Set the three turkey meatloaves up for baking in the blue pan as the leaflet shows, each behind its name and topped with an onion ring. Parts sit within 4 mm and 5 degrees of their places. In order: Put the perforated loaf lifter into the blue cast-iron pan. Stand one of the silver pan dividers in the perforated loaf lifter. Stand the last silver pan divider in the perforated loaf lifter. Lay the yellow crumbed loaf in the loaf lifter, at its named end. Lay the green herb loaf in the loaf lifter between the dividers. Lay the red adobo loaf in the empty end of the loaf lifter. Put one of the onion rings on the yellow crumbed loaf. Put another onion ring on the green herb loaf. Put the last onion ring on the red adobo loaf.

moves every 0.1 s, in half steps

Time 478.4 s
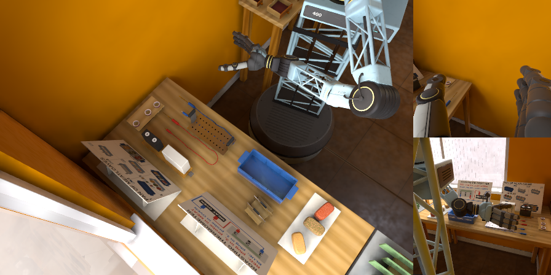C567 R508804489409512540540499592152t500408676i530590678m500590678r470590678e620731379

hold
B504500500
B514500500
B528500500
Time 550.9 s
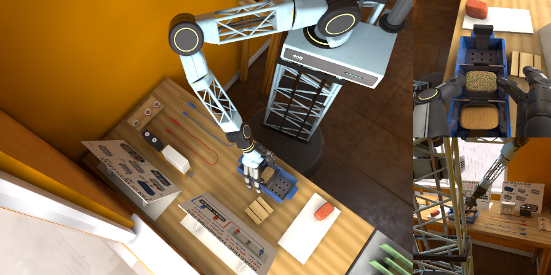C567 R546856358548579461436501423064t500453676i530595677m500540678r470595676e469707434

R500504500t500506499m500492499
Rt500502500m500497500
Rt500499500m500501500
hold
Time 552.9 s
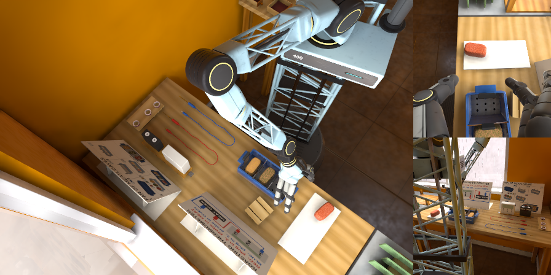C567 R583840334538584461428501430103t500436676i530624657m500562678r470624657e491687382

R605524431504508504500e567552405
R603534433502510504500e581550399
R591544441502508504500e585552407
R573552453502508504500e575552425
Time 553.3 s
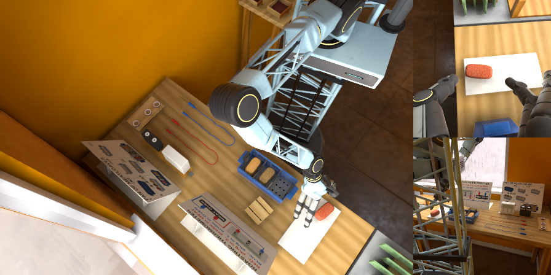C567 R604849320534586461424501435103t500436676i530624657m500562678r470624657e507698361

R548552467502506504500e555550449
R526544482
R510528492
R504512500500502500500
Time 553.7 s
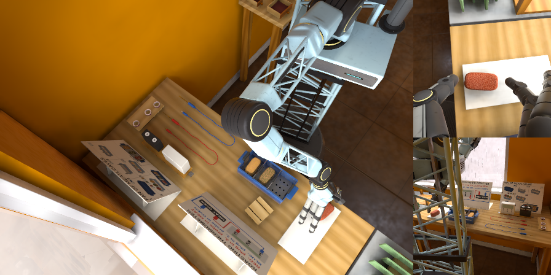C567 R609857316532587461423500437103t500436676i530624657m500562678r470624657e515707353

R500502500
hold
hold
R500514500t500501500m500499500
R500526502t500502500m500498500
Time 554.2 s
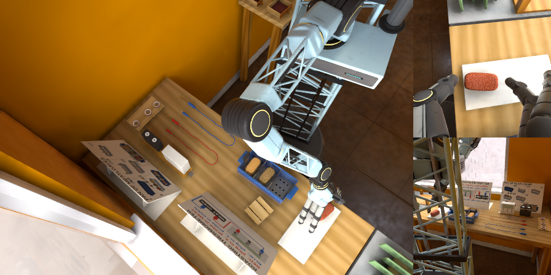C567 R609858316532587461422500437103t500436676i530624657m500562678r470624657e516708353

R500532504t500502500m500497500
R498528502t500505500i500496503m500492500r500497503
R498518502t500499500i500501500m500499500r500501500
R500506502t500503500i500500501m500495500r500499501
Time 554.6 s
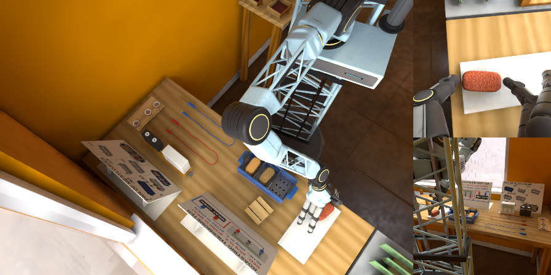C567 R609864317532587461422500437095t500438676i530623658m500557678r470624658e516714354

Rt500499500i500502499m500502500r500501499
Rt500501500m500498500
Rt500503500m500496500
Rt500507500m500492500
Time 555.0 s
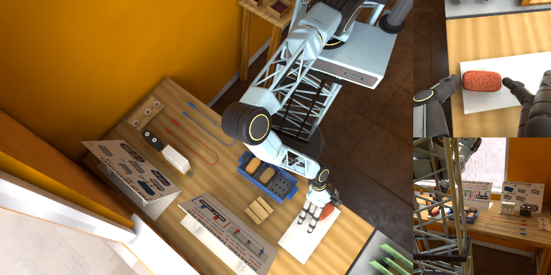C567 R609864317532587461422500437093t500439676i530625657m500556678r470622659e516714354

Rt500510500m500490500
Rt500511500m500489500
Rm500501500
Rt500501500m500497500
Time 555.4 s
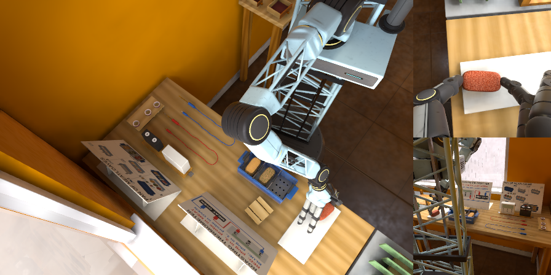C567 R609864317532587461422500437080t500447676i530625657m500550678r470622659e516714354

Rt500502500i500497502m500491499r500500499
Rt500504499i500493506m500485498r500496504
Rt500506499i500493506r500492506
Rt500509499i500492506m500487498r500492506
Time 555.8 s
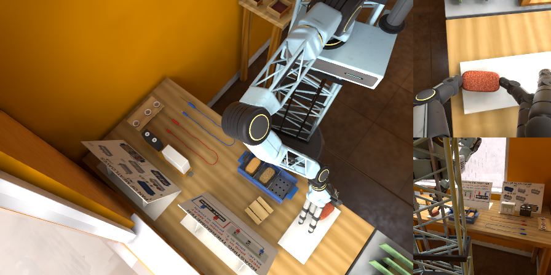C567 R609864317532587461422500437076t500446676i530618663m500546678r470615665e516714354

Rt500510500i500492506r500492506
Ri500492506m500487499r500492505
Ri500492505r500494504
Ri500492505r500496503
